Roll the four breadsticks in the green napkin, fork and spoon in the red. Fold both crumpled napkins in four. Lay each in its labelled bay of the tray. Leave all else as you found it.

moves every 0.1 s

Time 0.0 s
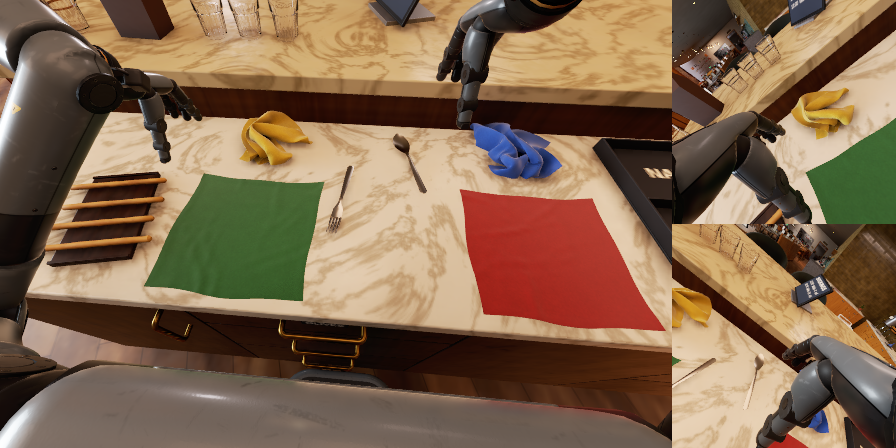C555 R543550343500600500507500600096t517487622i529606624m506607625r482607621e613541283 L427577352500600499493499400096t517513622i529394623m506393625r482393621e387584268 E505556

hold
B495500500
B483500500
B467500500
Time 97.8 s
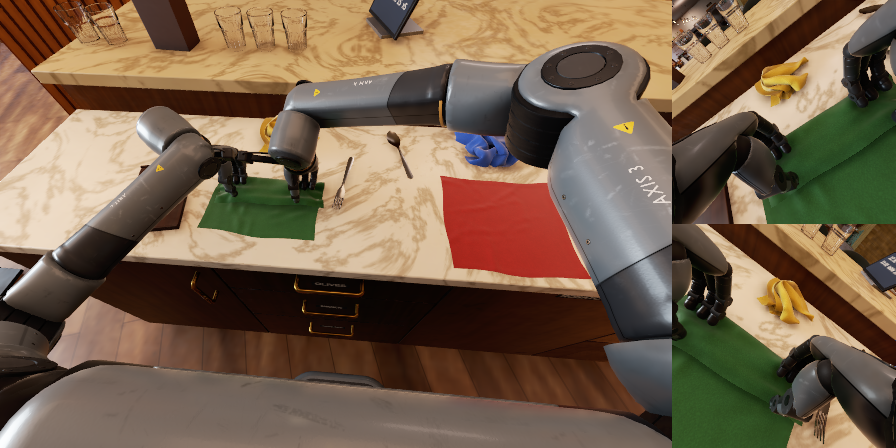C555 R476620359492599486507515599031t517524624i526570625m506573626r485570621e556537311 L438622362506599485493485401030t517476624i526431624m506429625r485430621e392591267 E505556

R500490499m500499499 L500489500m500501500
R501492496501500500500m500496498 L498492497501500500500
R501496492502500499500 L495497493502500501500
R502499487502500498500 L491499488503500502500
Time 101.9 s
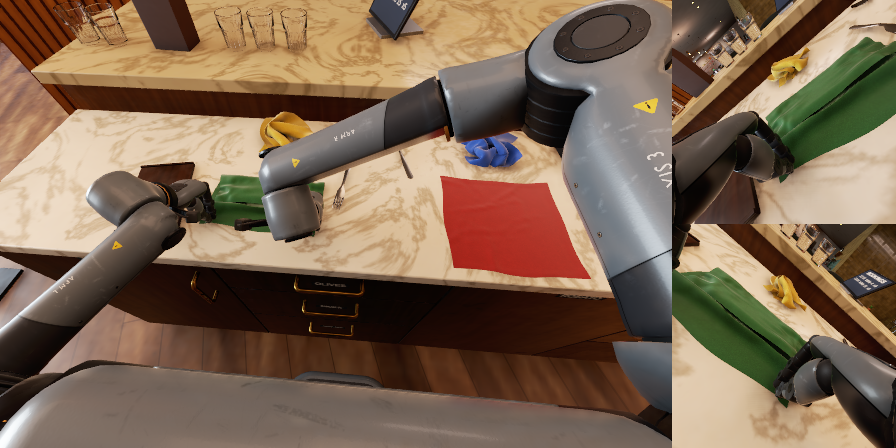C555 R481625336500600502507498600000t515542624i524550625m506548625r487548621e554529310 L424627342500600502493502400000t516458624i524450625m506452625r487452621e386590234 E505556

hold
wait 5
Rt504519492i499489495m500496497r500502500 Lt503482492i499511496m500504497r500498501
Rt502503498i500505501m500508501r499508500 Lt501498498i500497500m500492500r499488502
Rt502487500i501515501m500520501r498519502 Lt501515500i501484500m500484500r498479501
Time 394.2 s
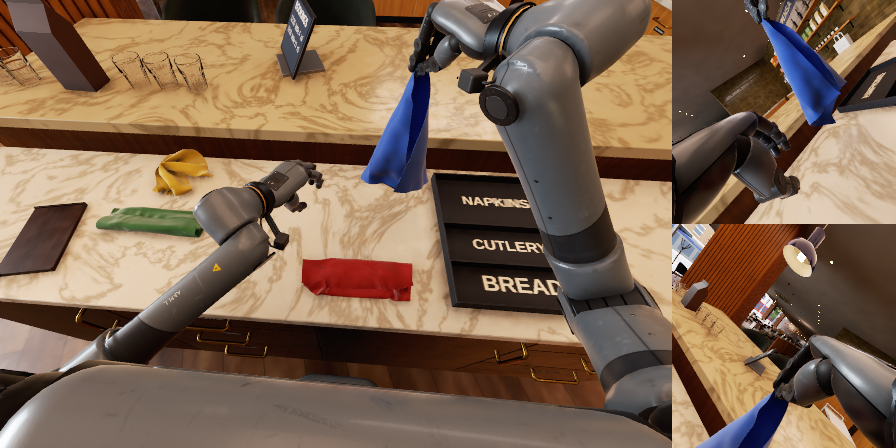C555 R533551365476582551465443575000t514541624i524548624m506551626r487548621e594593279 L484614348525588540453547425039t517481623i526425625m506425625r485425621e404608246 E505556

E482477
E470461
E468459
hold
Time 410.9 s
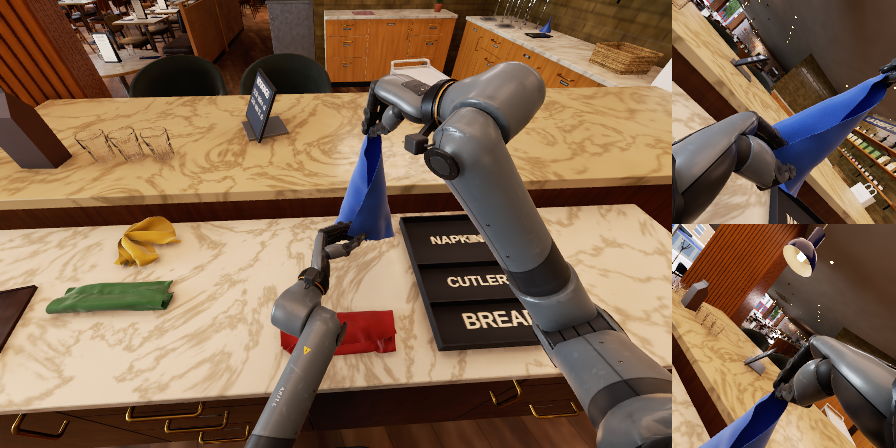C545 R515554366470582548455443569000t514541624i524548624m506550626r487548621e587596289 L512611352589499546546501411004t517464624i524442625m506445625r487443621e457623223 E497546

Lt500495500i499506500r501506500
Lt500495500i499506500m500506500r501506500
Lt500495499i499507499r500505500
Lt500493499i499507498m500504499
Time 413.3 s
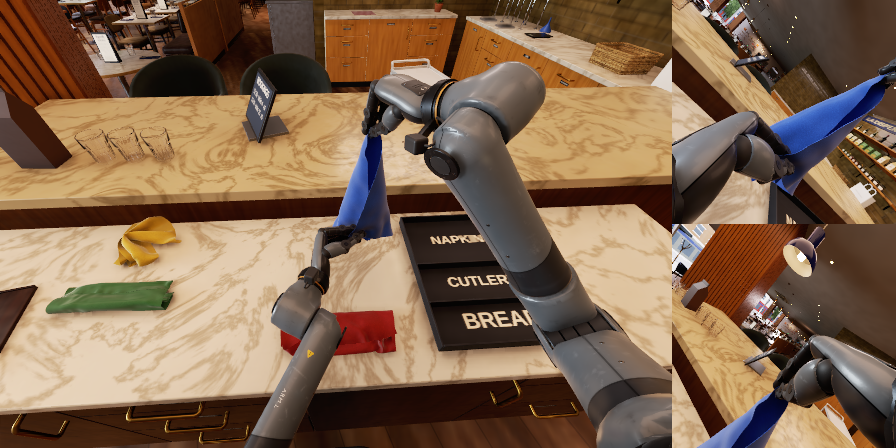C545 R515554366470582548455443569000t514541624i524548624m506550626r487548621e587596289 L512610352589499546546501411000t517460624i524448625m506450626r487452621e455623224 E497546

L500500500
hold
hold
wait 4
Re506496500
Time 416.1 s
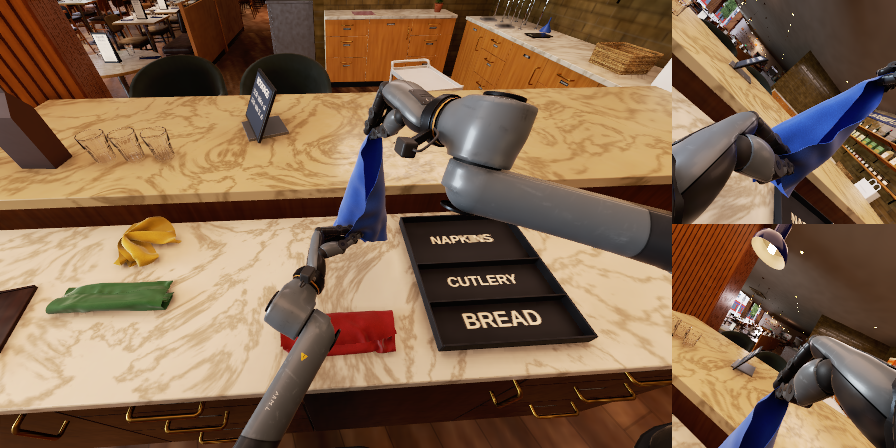C545 R516554366463577552480438576000t514541624i524548624m506550626r487548621e617555280 L509610351589505546546502411000t517460624i524448625m506450626r487452621e449624225 E497546

R503501499498513514500 L494497498499500504500
R503502499498513513500 L494496498499501504500
R502502499498512513500 L494497498499501504500
R502502499498512513500 L494498498499501505500
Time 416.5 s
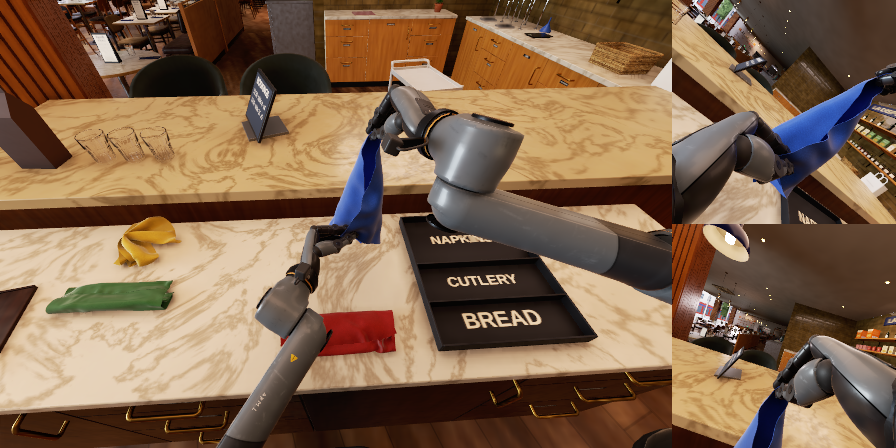C545 R517555365458570557507440579000t514541624i524548624m506550626r487548621e614564282 L507609350589511545545503411000t517460624i524448625m506450626r487452621e443624226 E497546

R502502499498512512500 L494498498499501505500
R502503499498512512500 L494496498499501505500
R502503499497512512500e490513508 L494496498499501505500
R502503499497512511500 L494497498499501505500
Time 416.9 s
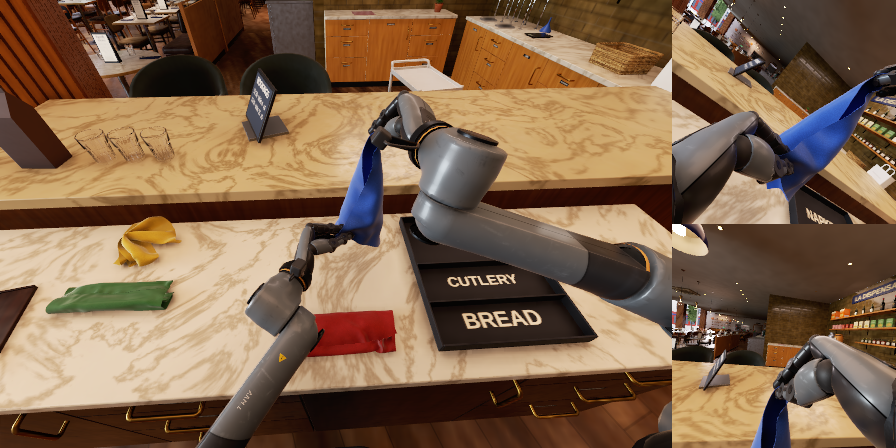C545 R518556365455564562532447578000t514541624i524548624m506550626r487548621e610571285 L504608349588518543543505410000t517460624i524448625m506450626r487452621e435624228 E497546

R502502499497511511500 L494497499499501506500
R502503499497511511500 L494496499499501506500
R502503499497511510500 L494497499498501506500i498519491e488497505
R501504499496510509500 L494497499498501506500e488497506
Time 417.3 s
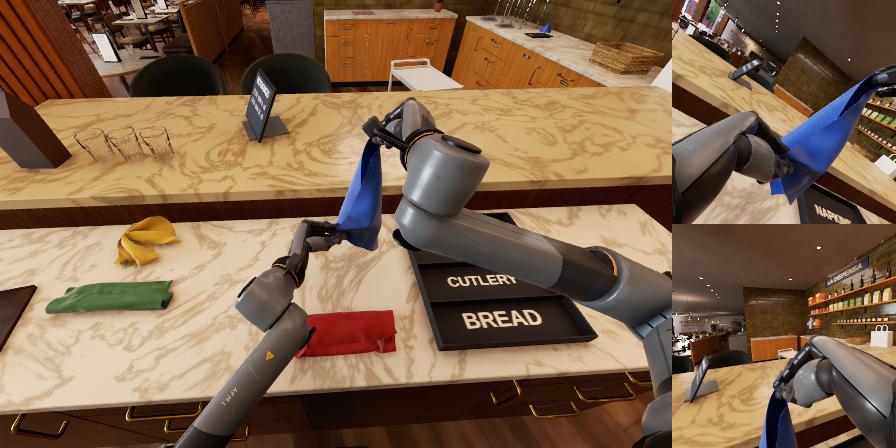C545 R519557365456560567553457573000t514541624i524548624m506550626r487548621e605577288 L502607348587527542541506409000t517459624i524448625m506450626r487452621e429623231 E497546

R502503499496510509500 L494496499498501506500e485496508
R502503499496510509500 L494496499498501506500e484495510
R501503499496509509500 L494496499499501507500e484495510
R502504499496509508500 L494497499499501507500e484495510
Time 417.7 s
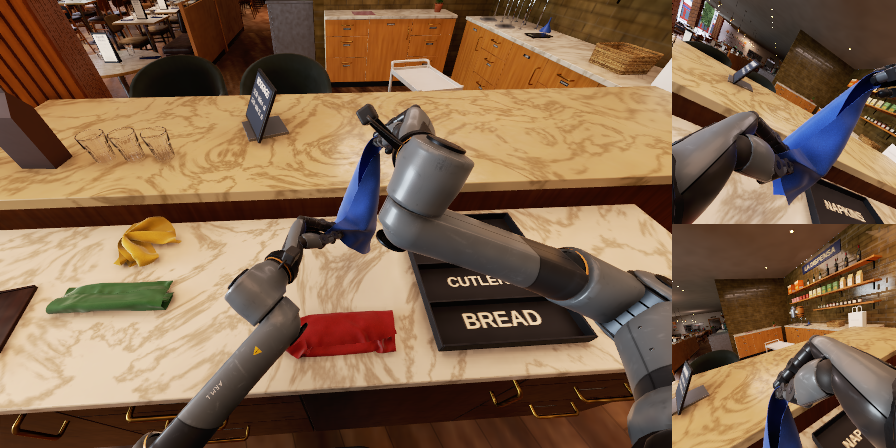C545 R520558365457558569568470567000t514541624i524548624m506550626r487548621e600581291 L499606347584536540539508408000t517459624i524448625m506450626r487452621e423621234 E497546

R502504499495509507500 L495496499498501507500
R502503499495509507500 L495496499498501507500
R502503499495509507500 L494496499498502507500
R502503499495508506500 L494496500498502507500
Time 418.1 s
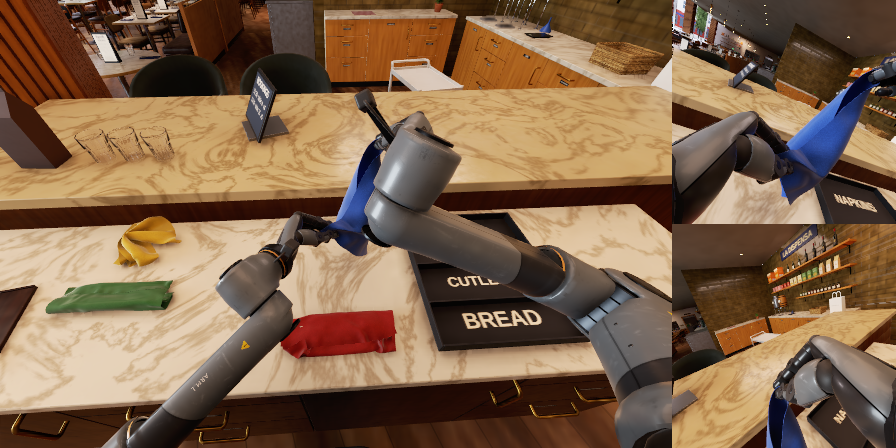C545 R521560364460559570579483559000t514541624i524548624m506550626r487548621e594584294 L496605347581546537537509407000t516459624i524448625m506450626r487452621e416618239 E497546

R501504499495507505500 L494495500498501507500
R502504499495507505500 L494496500498501507500
R502504499494507504500e493497507 L494496500498501507500
R502504499494506504500e495493507 L495496500498501507500
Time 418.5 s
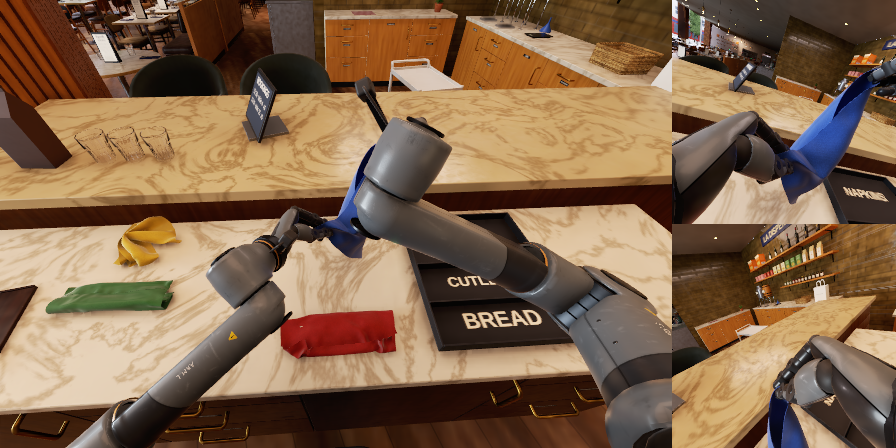C545 R522562364463562569585493552000t514541624i524548624m506550626r487548621e589585296 L494603347576555534534510407000t516459624i524448625m506450626r487452621e411615244 E497546

R502503499494506503500 L495495500498501508500
R500503499494505503500e499488508 L494496499498502508500
R500504499493504503500e515465509 L494496500498502508500
R503505499492505503500e518462507 L494496501498501508500
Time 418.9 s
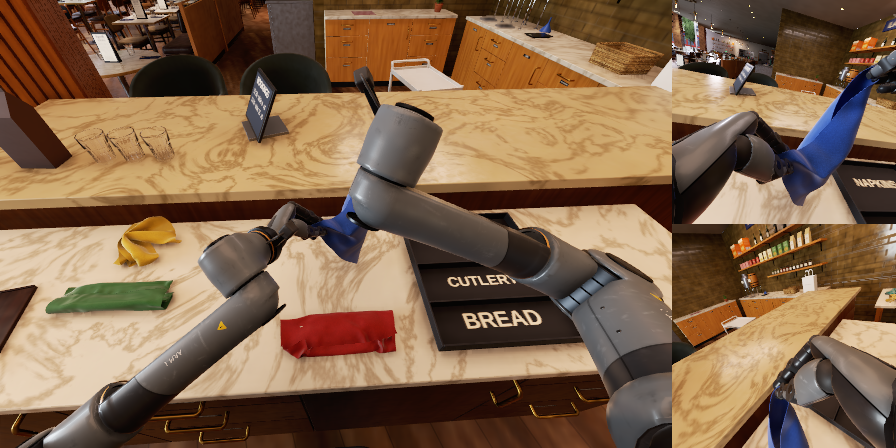C545 R522564363465566566589502545000t514541624i524548624m506550626r487548621e591577299 L491602347570565530531511405000t516459624i524448625m506450626r487452621e407611249 E497546

R505506498492505504500e510475504 L495495500498501508500
R505507498491504504500e506484502 L495495500497502508500
R503507499490503505500e504486502 L495495501497502509500
R502507499490503505500e504489501 L494494502498502509500
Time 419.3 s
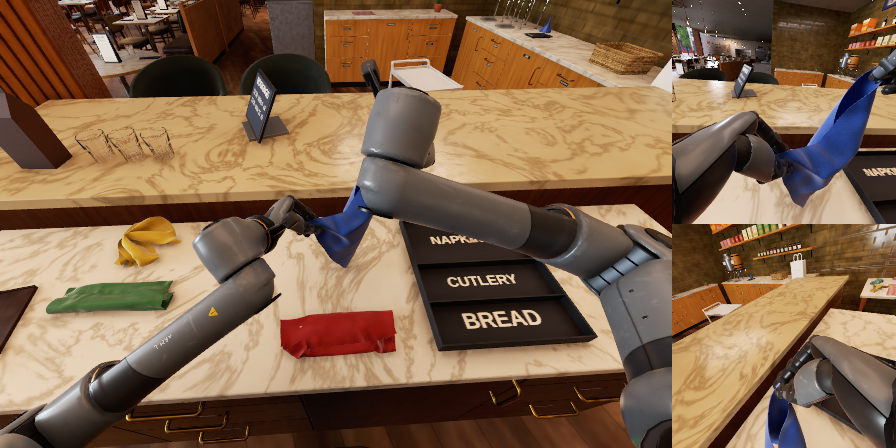C545 R524567363465572560591513538000t514541624i524548624m506550626r487548621e594569301 L488601347562574526527511404000t516459624i524448625m506450626r487452621e404607255 E497546

R502508498490503506500e503494500 L494495502497502509500
R503508498490502506500e502498499 L495494502497502509500
R503510498489502507500e502502498 L495495502497502510500
R504511498489502507500e502500498 L495495502497502510500
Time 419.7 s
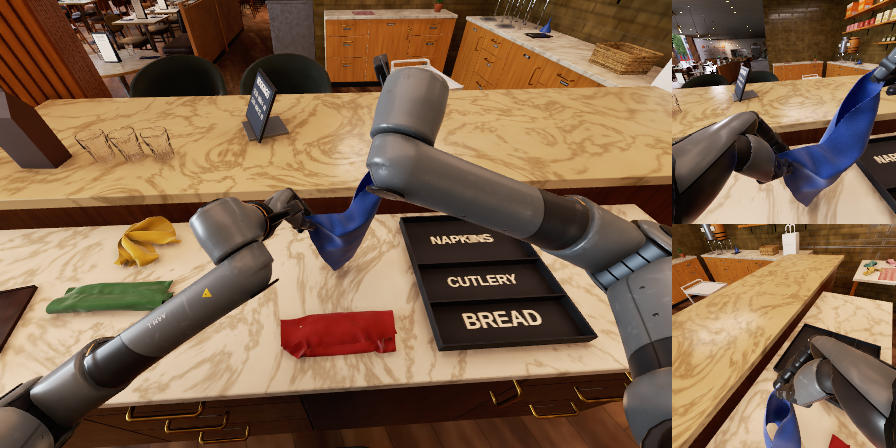C545 R525571362460577550591527532000t514541624i524548624m506550626r487548621e596567300 L485599347552583521523510403000t516459624i524448625m506451626r487452621e402602262 E497546

R503511498489502507500e506496497 L495495502497502510500
R503511498489502508500e508493496 L494494502497502511500
R504512498488502508500e508491496 L494494502497502511500
R504513498488502508500e509492495 L495495502496503511500
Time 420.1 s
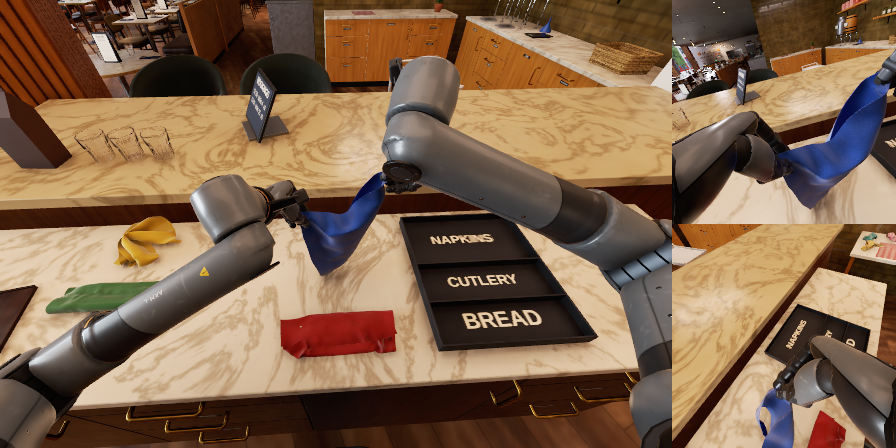C545 R525576360453579539588540524000t514542624i524548624m506550626r487548621e599565299 L483597348541590516519509402000t516459624i524448625m506451626r487452621e401597269 E497546

R504512498488502509500e510491494 L495495503496503511500
R504513498487501509500e511491493 L495495503496502511500
R504514498487501509500e510490493 L495495503497502511500e499480518
R503514497488502510500e508494493 L495494503497503512500e497477518
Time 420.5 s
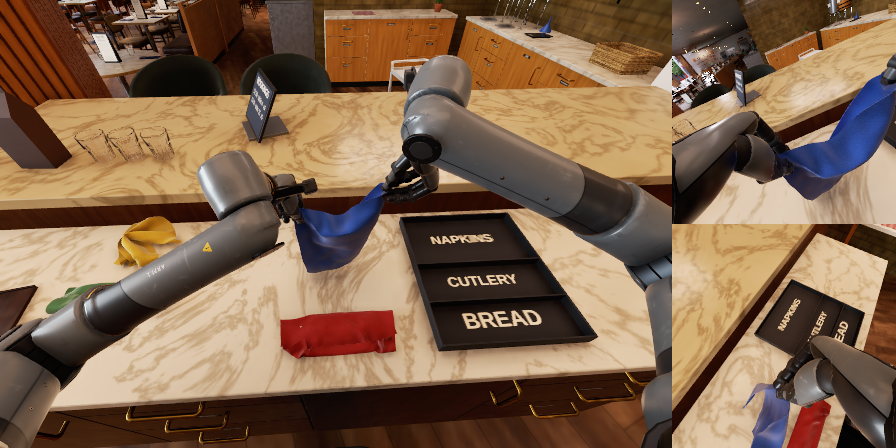C545 R527582359443578524582556512000t514542624i524548624m506550626r487548621e603561296 L480595349524597509513506401000t516459624i524448625m506451626r487452621e401590277 E497546

R503514497488502510500 L495494503496503512500e500480517
R504514497488502509500 L495495503496502511500
R503514497489502508500 L495495504497502511500
R503512498490501507500 L497496503497502509500
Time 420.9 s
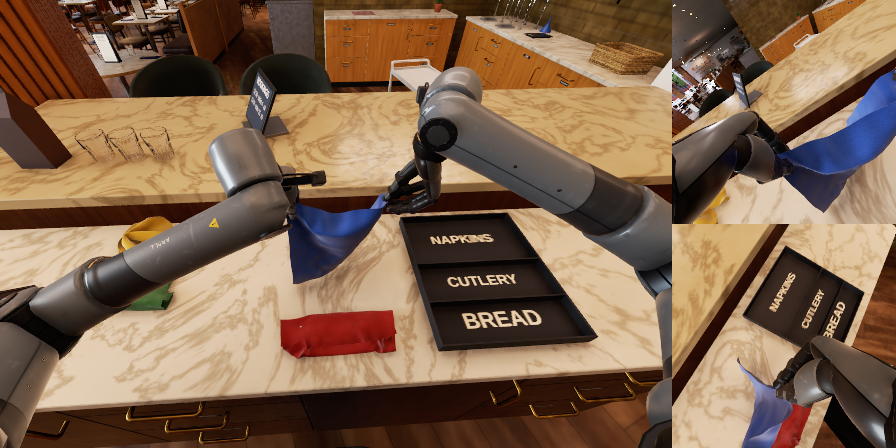C545 R528588357433573513573568498000t514542624i524548624m506551626r487548621e605563294 L477593350507600503509502400000t516459624i524448625m506451626r487452621e402583284 E497546

R502508499493501506500 L498497502498501507500
R501505499496500504500 L498498501499501504500
R500502499498500501500
L499499499
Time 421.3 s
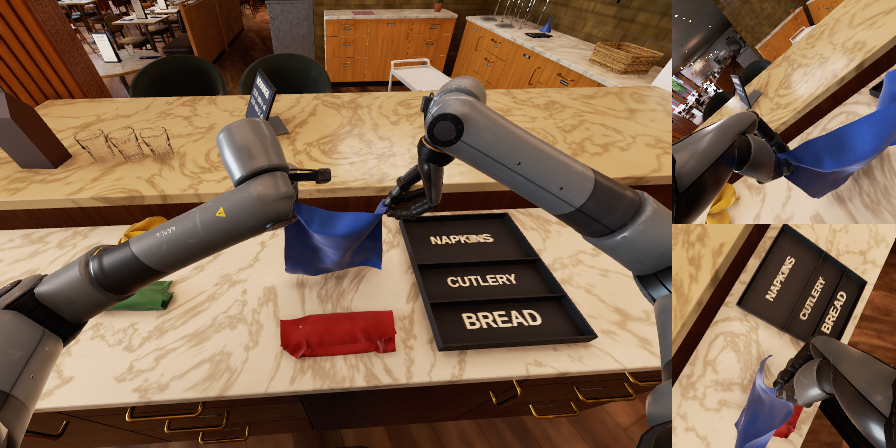C545 R528591357429570508569572493000t514542624i524548624m506551626r487548621e605565293 L476592351501600501507501400000t516459624i524448625m506451626r487452621e403580286 E497546

hold
hold
hold
hold
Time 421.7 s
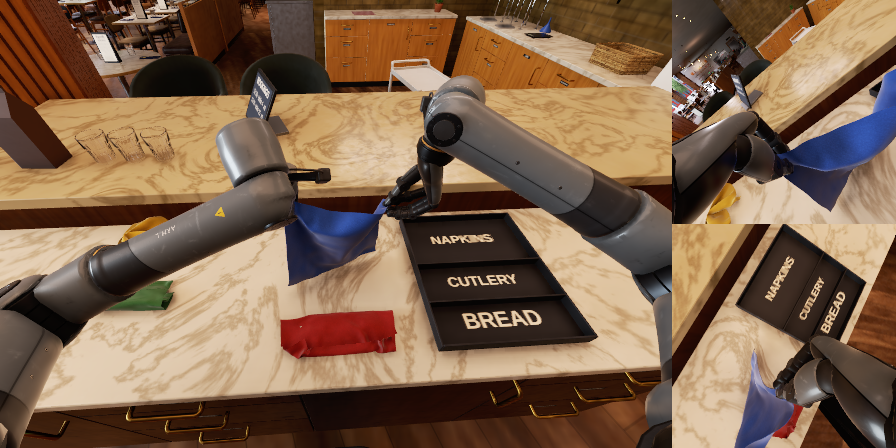C545 R528591357429570508570571493000t514542624i524548624m506551626r487548621e605565293 L476592351501600501507501400000t516459624i524448625m506451626r487452621e403580286 E497546

hold
hold
hold
hold
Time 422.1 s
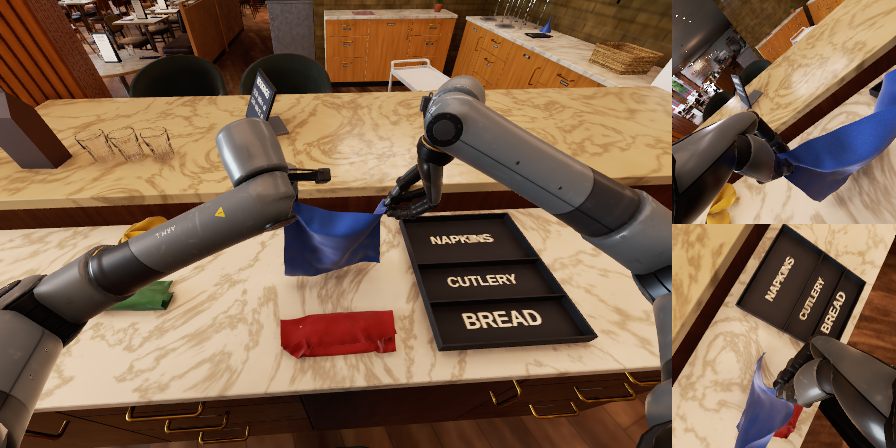C545 R528591357429570508570571493000t514542624i524548624m506551626r487548621e605565293 L476592351501600501507501400000t516459624i524448625m506451626r487452621e403580286 E497546

hold
hold
hold
hold
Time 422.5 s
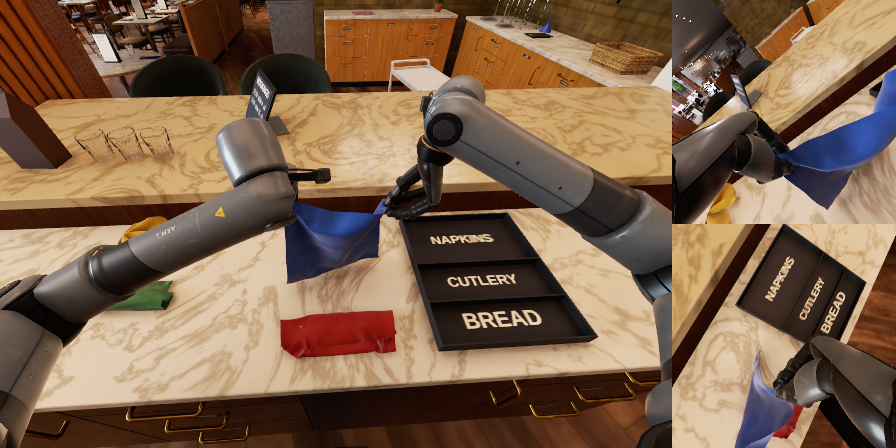C545 R528591357429570508570571493000t514542624i524548624m506551626r487548621e605565293 L476592351501600501507501400000t516459624i524448625m506451626r487452621e403580286 E497546

hold
hold
hold
hold
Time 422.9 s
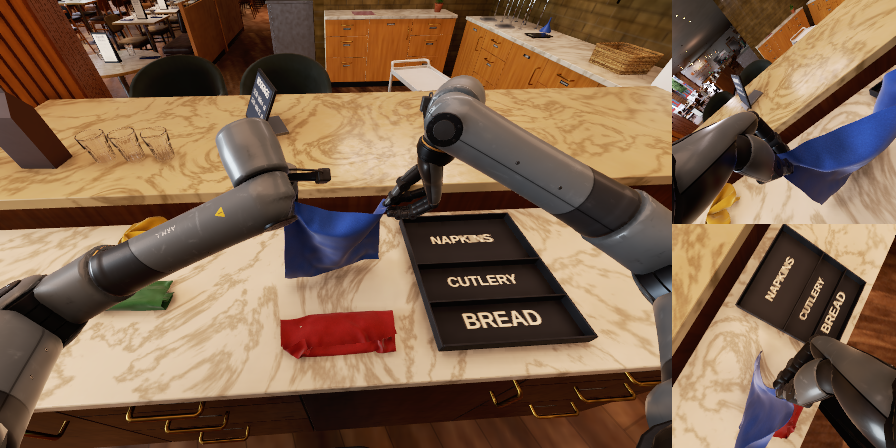C545 R528591357429570508570571493000t514542624i524548624m506551626r487548621e605565293 L476592351501600501507501400000t516459624i524448625m506451626r487452621e403580286 E497546

hold
hold
hold
hold
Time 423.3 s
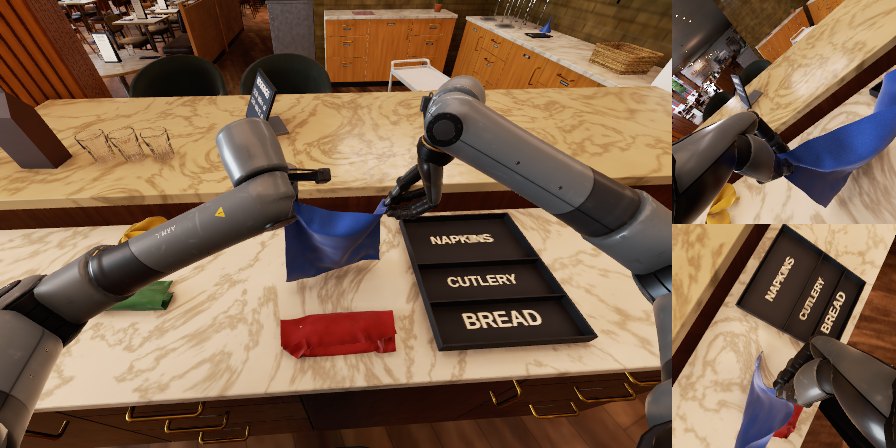C545 R528591357429570508570571493000t514542624i524548624m506551626r487548621e605565293 L476592351501600501507501400000t516459624i524448625m506451626r487452621e403580286 E497546

hold
hold
hold
hold
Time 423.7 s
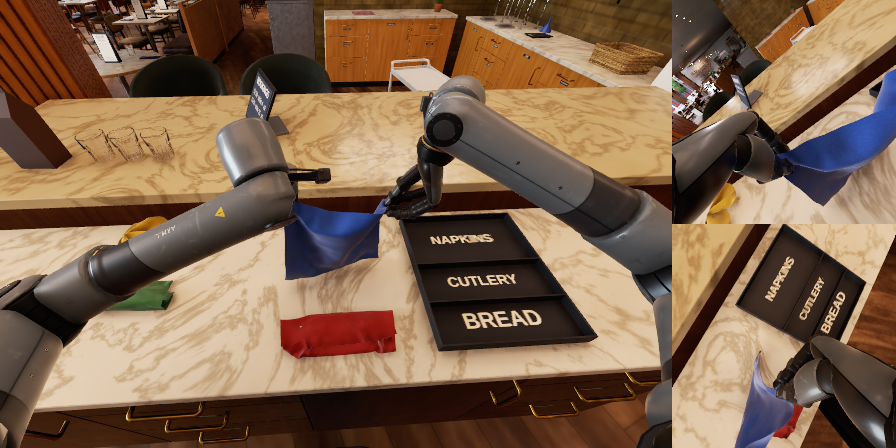C545 R528591357429570508570571493000t514542624i524548624m506551626r487548621e605565293 L476592351501600501507501400000t516459624i524448625m506451626r487452621e403580286 E497546

hold
hold
hold
hold
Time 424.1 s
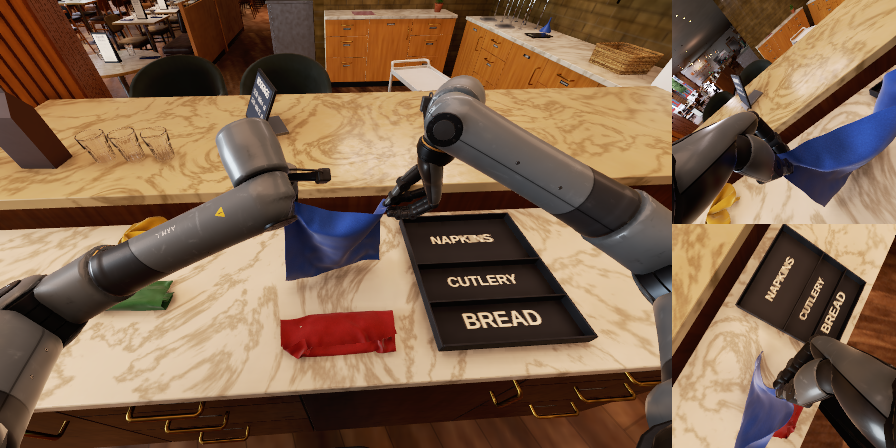C545 R528591357429570508570571493000t514542624i524548624m506551626r487548621e605565293 L476592351501600501507501400000t516459624i524448625m506451626r487452621e403580286 E497546

hold
R501500494 L498500495
R501500487500499500500 L496500490
R502499482500498500500 L493501485
